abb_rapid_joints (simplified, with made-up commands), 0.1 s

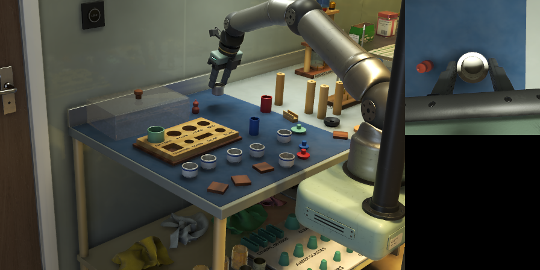R joints 19 64 6 47 0 52 -18, 787 -206 86, 31 0 -95, 0 -100 0, 48. Torso joints 474. Camera -627 1219 738, 66 -64 -39, -68 -73 3
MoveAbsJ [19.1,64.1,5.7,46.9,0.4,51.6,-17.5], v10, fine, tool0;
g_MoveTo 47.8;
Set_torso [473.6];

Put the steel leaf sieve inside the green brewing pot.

MoveAbsJ [16.5,56.7,5.1,57.0,0.2,48.8,-14.4], v500, fine, tool0;
g_MoveTo 43.3;
